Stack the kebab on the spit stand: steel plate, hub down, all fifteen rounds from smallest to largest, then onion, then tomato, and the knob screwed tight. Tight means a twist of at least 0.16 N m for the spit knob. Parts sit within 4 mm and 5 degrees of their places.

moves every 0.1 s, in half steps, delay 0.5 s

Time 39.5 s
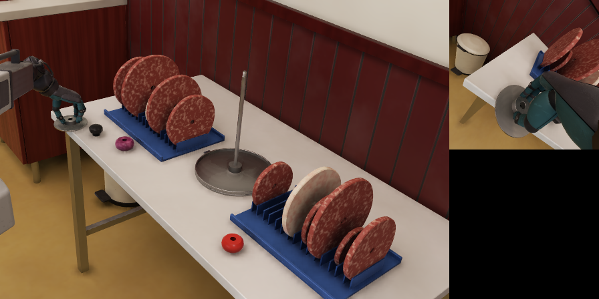C531 R384716644504600498579498562030t515524622i520570623m503570623r488564619l472566608e365659600

Rt500499500i500501500m500501500
Rr500501500l500501500
hold
Rt500499500i500501500m500501500r500502500l500502500
Rt500499500i500502500m500502500r500503500l500503500
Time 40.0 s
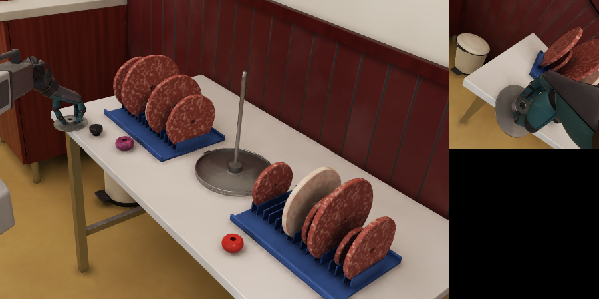C531 R384716644504600498579498562030t515524622i520570623m503570623r488564619l472566608e365659600

Rt500494500i500506500m500506500r500507500l500507500
Rt500492500i500508500m501509500r500511500l500512499
Rt500494500m501507500r500512500l500512499
Ri500503500m501503500r500509500
Rr500505500
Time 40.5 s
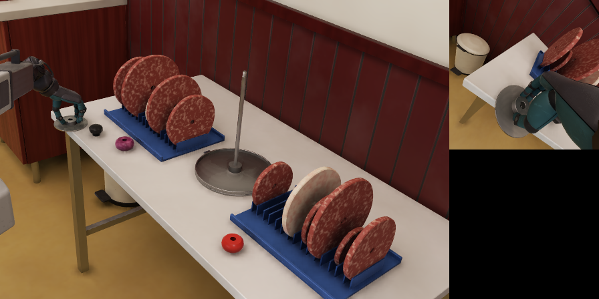C531 R384716644504600498579498562035t515522622i521572623m503572623r488565619l472567608e365659600

hold
hold
hold
hold
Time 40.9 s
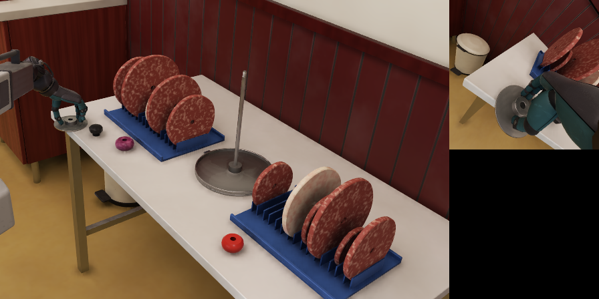C531 R384716644504600498579498562049t515515622i521580623m504580623r487575620l472578607e365659600

hold
R501488498
R501468498
R499452497501500498500
R499446497502500496500
R496452496508502488500
R488466492514504478500
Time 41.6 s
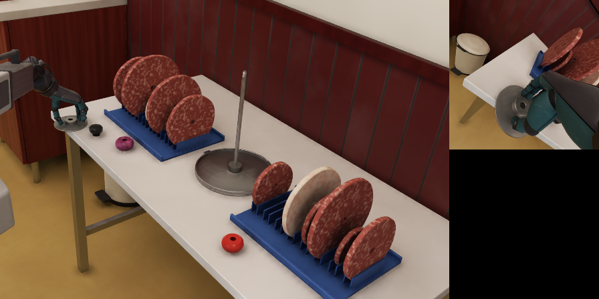C531 R384716644504600498579498562050t515515622i521580623m504580623r487580619l472581607e365659600

R480482490520504470500
R479496489522502466500
R479506489522502466500
R479508489523502467500
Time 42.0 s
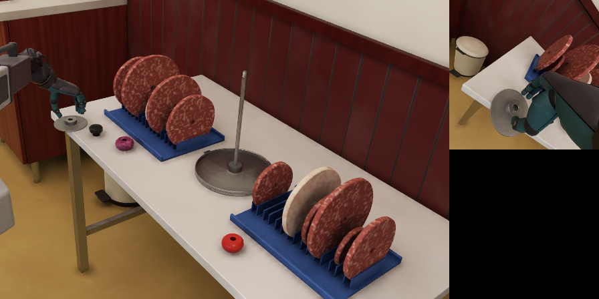C531 R384709644505600499579497562050t515515622i521580623m504580623r487580619l472581607e364652599

R478512486523502467500
R476514486523502467500
R476516486523500467500
R477518484523500469500
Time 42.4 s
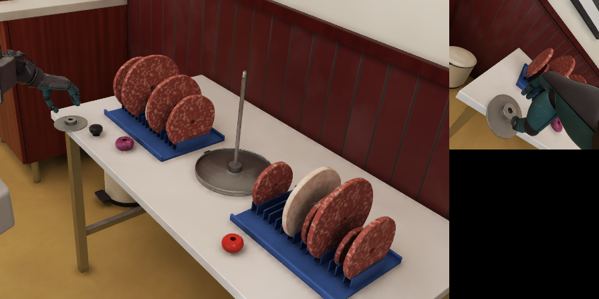C531 R381702642525596511577474558050t515515622i521580623m504580623r487580619l472581607e354655593

R477522484523500469500
R477524484523498467500
R477528484525498468500
R480534483524498470500
